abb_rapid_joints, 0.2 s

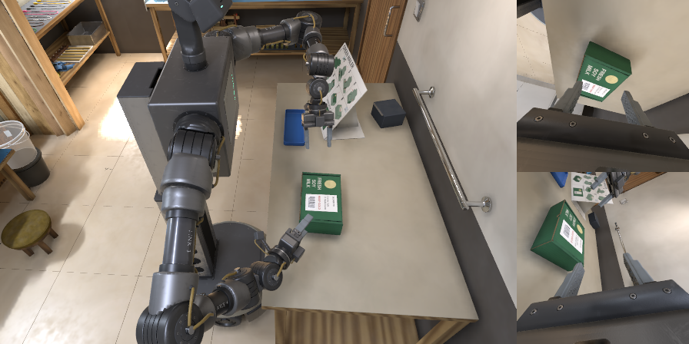R joints -13 75 -45 125 18 21 -42, 356 -260 969, 58 81 -8, 16 -1 99, 72. L joints 86 37 -97 126 -56 -10 -90, 426 98 975, 6 -47 -88, 99 11 0, 71. Torso joints 796. Base. Camera 271 -815 1821, -6 67 -74, 100 3 -5
T_ROB_R: MoveAbsJ [-13.3,74.6,-44.8,124.7,18.1,20.7,-41.9], vmax, fine, tool0;
T_ROB_R: g_MoveTo 71.6;
T_ROB_L: MoveAbsJ [86.0,36.8,-97.2,125.6,-55.5,-9.8,-89.5], vmax, fine, tool0;
T_ROB_L: g_MoveTo 71.2;
Set_torso [795.7];
Set_base [0.0,0.0,0.0];

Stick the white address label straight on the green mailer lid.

T_ROB_R: MoveAbsJ [-13.3,74.5,-44.8,124.7,18.1,20.8,-41.9], vmax, fine, tool0;
T_ROB_L: MoveAbsJ [86.1,36.7,-97.2,125.4,-55.7,-9.5,-89.7], vmax, fine, tool0;
